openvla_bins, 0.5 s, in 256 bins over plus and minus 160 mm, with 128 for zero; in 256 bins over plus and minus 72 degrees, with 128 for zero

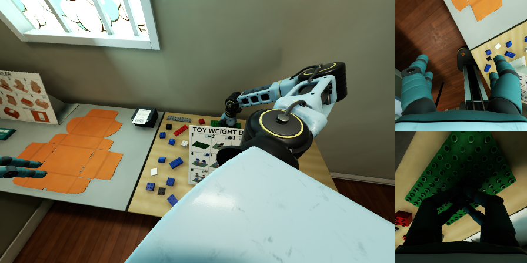R 172 -14 793, 0 58 81, 63 63 -45, 3, tips 20 -8 130, 19 11 130, -19 10 130, -19 -11 130. L -414 129 274, 0 59 81, 62 -64 46, 112, tips 19 66 131, 19 -66 131, -19 -66 131, -19 66 131. Base. Head -52 54. Camera 1440, 0 -59 -81

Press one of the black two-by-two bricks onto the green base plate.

128 127 127 128 128 128 23 129 108 137 128 156 143 128 155 143 128 100 143 128 127 128 128 128 128 255 128 128 128 128 128 128 128 128 128 128 128 128 128 128 128 128 128
